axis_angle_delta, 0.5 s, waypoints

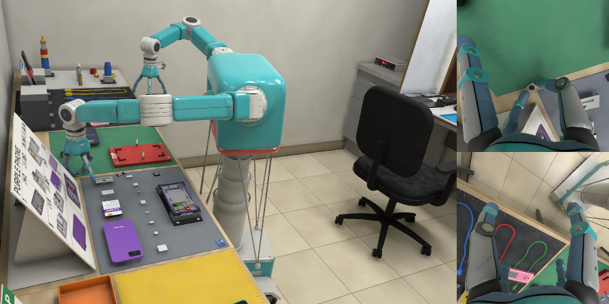R 380 -340 102, 0 0 -100, 0 100 0, 126, tips 0 -73 123, 72 0 123, 0 72 123, -72 0 123. L 606 254 20, 1 0 -100, -78 -62 -1, 21, tips 0 17 123, 96 0 109, 0 -17 123, -96 0 109. Base. Camera 366 1455 740, -19 -87 -46, -98 16 11

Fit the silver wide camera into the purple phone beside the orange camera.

right position: 0.0 0.0 0.0
left position: 0.2 0.5 -0.9; thumb: 0.0 0.0 0.0; index: 0.0 0.0 0.0; middle: 0.0 0.0 0.0; ring: 0.0 0.0 0.0
base: 0.0 0.0 0.0
